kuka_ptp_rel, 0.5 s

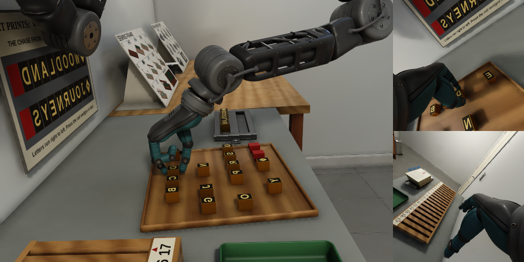R joints 17 20 6 118 21 -97 4, 531 -331 1217, 0 0 -100, 100 0 0, 96, tips 15 -12 123, 21 106 124, 4 106 125, -13 107 122. L joints 14 8 -66 87 31 -52 -25, 289 -150 909, -1 0 -100, -11 99 1, 11, tips 15 -28 125, 15 -64 126, 6 -43 74, -10 -40 66. Torso joints 677. Camera 894 -45 1213, -93 -8 -35, -5 100 -8

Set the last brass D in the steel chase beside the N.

L: GRIP(0.0)
L: SET_thumb({thumb_x 3.5, thumb_y -21.3, thumb_z -7.8})
L: SET_index({index_x 3.9, index_y 20.1, index_z -8.7})
L: SET_middle({middle_x 0.1, middle_y -0.1, middle_z -4.0})
L: SET_ring({ring_x 0.0, ring_y 0.0, ring_z -4.1})
